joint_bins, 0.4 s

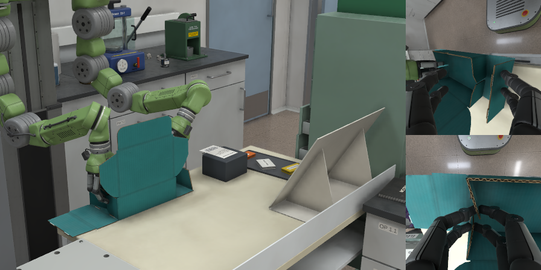R joints -13 -7 39 82 126 138 51, 485 -110 865, 9 0 -100, 2 100 0, 0, tips 19 2 141, 18 16 143, -18 4 142, -18 -10 142. L joints 14 -7 52 62 156 155 21, 475 140 919, -7 -64 -76, 5 76 -65, 99, tips 19 58 147, 18 -57 147, -18 -57 147, -18 63 146. Torso joints 735. Base. Camera 1729 -1087 1607, -62 71 -33, 75 66 0

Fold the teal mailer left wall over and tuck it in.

128 127 128 129 128 128 128 0 128 128 128 128 128 128 128 128 128 128 127 128 139 141 105 116 142 108 123 202 128 128 128 128 128 128 128 128 128 128 123 129 128 128 128 128
